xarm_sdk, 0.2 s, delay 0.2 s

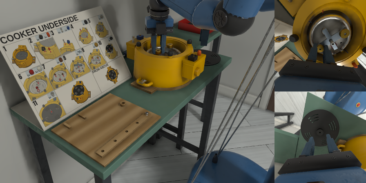R 320 -292 75, 0 0 -100, -34 94 0, 42. L 428 -15 120, 0 -1 -100, -84 -55 1, 23. Base. Camera 88 840 520, 38 -75 -54, -89 -45 0
right.set_servo_cartesian([320.1, -291.9, 74.6, -179.8, 0.1, -160.2])
right.set_gripper_position(377)
left.set_servo_cartesian([428.5, -14.7, 119.7, 179.6, -0.2, -56.9])
left.set_gripper_position(209)
base.move(0.0, 0.0, 0.0)

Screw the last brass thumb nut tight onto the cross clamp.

left.set_servo_cartesian([428.2, -14.9, 119.4, 179.8, -0.1, -110.9])
left.set_gripper_position(131)
base.move(0.0, -0.1, 0.0)
